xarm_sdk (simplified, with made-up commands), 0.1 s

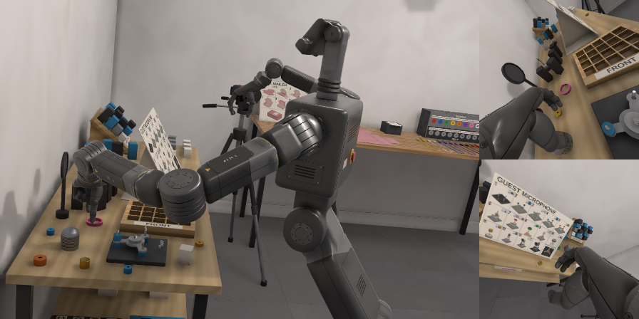R 418 -442 313, 0 1 -100, 99 11 0, 45, tips 15 17 124, 24 77 125, 6 77 126, -10 41 66, -21 39 60. L 527 327 97, -1 0 -100, -65 76 0, 57, tips 15 -10 124, 23 -82 126, 6 -81 125, -10 -41 61, -21 -39 56. Base. Camera -297 1441 690, 33 -90 -27, -92 -38 14
right.set_servo_cartesian([417.6, -441.8, 313.0, 180.0, -0.3, 96.3])
right.set_gripper_position(396)
right.move_thumb(14.7, 17.0, 124.1)
right.move_index(23.8, 76.8, 125.2)
right.move_middle(5.8, 76.6, 125.5)
right.move_ring(-9.7, 40.5, 66.2)
right.move_little(-21.1, 38.8, 59.8)
left.set_servo_cartesian([526.9, 326.9, 97.4, 180.0, -0.5, -139.8])
left.set_gripper_position(503)
left.move_thumb(14.5, -9.8, 124.5)
left.move_index(23.4, -81.9, 125.5)
left.move_middle(6.3, -81.3, 125.5)
left.move_ring(-10.0, -40.8, 61.1)
left.move_little(-21.2, -39.1, 55.8)
base.move(0.0, 0.0, 0.0)

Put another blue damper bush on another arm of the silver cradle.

right.set_servo_cartesian([418.0, -441.9, 312.8, 179.9, -0.3, 96.3])
right.set_gripper_position(399)
right.move_index(23.6, 76.7, 125.1)
right.move_ring(-9.8, 40.6, 66.2)
right.move_little(-20.9, 38.7, 59.9)
left.set_servo_cartesian([582.2, 336.2, 94.7, 180.2, 0.0, -128.9])
left.set_gripper_position(589)
left.move_thumb(14.6, -5.7, 124.3)
left.move_index(23.4, -87.6, 125.2)
left.move_middle(6.3, -86.9, 125.3)
left.move_ring(-9.9, -40.7, 62.9)
left.move_little(-21.2, -39.1, 57.5)
base.move(-0.1, -0.1, 0.0)
